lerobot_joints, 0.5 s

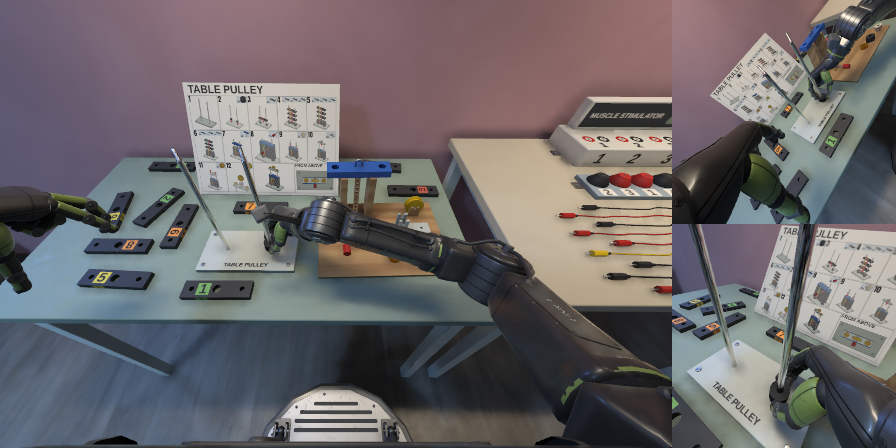R joints 58 11 -74 97 34 -61 78, 463 155 41, -10 49 -87, 97 25 3, 25, tips 14 25 124, 23 65 125, 6 64 126, -10 43 56, -22 42 51. L joints 99 108 -75 126 106 -74 -6, 312 397 213, 0 0 -100, -90 43 0, 96, tips 15 12 123, 24 -105 124, 6 -106 125, -10 -40 66, -21 -39 60. Torso joints 272. Base. Head 0 49. Camera 99 3 518, 66 0 -75, 0 -100 0
{"right_j1.pos": 58.5, "right_j2.pos": 11.0, "right_j3.pos": -74.0, "right_j4.pos": 97.3, "right_j5.pos": 33.6, "right_j6.pos": -61.1, "right_j7.pos": 78.0, "right_grip.pos": 26, "right_thumb_x.pos": 14.3, "right_thumb_y.pos": 24.7, "right_thumb_z.pos": 124.1, "right_index_x.pos": 23.4, "right_index_y.pos": 64.6, "right_index_z.pos": 125.4, "right_middle_x.pos": 6.1, "right_middle_y.pos": 64.4, "right_middle_z.pos": 125.6, "right_ring_x.pos": -9.8, "right_ring_y.pos": 43.5, "right_ring_z.pos": 55.6, "right_little_x.pos": -21.8, "right_little_y.pos": 41.6, "right_little_z.pos": 50.9, "left_j1.pos": 99.5, "left_j2.pos": 108.0, "left_j3.pos": -75.5, "left_j4.pos": 125.7, "left_j5.pos": 105.8, "left_j6.pos": -73.9, "left_j7.pos": -6.1, "left_grip.pos": 100, "left_thumb_x.pos": 15.1, "left_thumb_y.pos": 12.3, "left_thumb_z.pos": 123.0, "left_index_x.pos": 23.9, "left_index_y.pos": -105.4, "left_index_z.pos": 124.4, "left_middle_x.pos": 6.1, "left_middle_y.pos": -106.2, "left_middle_z.pos": 125.3, "left_ring_x.pos": -9.8, "left_ring_y.pos": -40.2, "left_ring_z.pos": 66.5, "left_little_x.pos": -21.2, "left_little_y.pos": -38.7, "left_little_z.pos": 60.1, "t1.pos": 271.9, "forward.pos": 0.0, "left.pos": 0.0, "turn_left.pos": 0.0, "pan.pos": 0.1, "tilt.pos": 48.6}

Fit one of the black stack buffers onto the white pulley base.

{"right_j1.pos": 57.2, "right_j2.pos": 11.0, "right_j3.pos": -74.5, "right_j4.pos": 96.4, "right_j5.pos": 32.3, "right_j6.pos": -59.7, "right_j7.pos": 77.8, "right_grip.pos": 11, "right_thumb_x.pos": 14.9, "right_thumb_y.pos": 26.5, "right_thumb_z.pos": 124.1, "right_index_x.pos": 23.8, "right_index_y.pos": 63.8, "right_index_z.pos": 125.0, "right_middle_x.pos": 6.5, "right_middle_y.pos": 63.5, "right_middle_z.pos": 125.0, "right_ring_x.pos": -9.9, "right_ring_y.pos": 43.7, "right_ring_z.pos": 55.4, "right_little_x.pos": -21.5, "right_little_y.pos": 41.6, "right_little_z.pos": 50.9, "left_j1.pos": 99.4, "left_j2.pos": 108.0, "left_j3.pos": -75.5, "left_j4.pos": 125.7, "left_j5.pos": 105.8, "left_j6.pos": -73.8, "left_j7.pos": -6.1, "left_grip.pos": 100, "left_thumb_x.pos": 15.0, "left_thumb_y.pos": 12.0, "left_thumb_z.pos": 123.1, "left_index_x.pos": 23.1, "left_index_y.pos": -105.6, "left_index_z.pos": 124.2, "left_middle_x.pos": 6.2, "left_middle_y.pos": -106.2, "left_middle_z.pos": 125.3, "left_ring_x.pos": -9.9, "left_ring_y.pos": -39.7, "left_ring_z.pos": 66.8, "left_little_x.pos": -20.6, "left_little_y.pos": -38.4, "left_little_z.pos": 60.7, "t1.pos": 272.0, "forward.pos": -0.1, "left.pos": -0.2, "turn_left.pos": 0.0, "pan.pos": 0.1, "tilt.pos": 48.6}
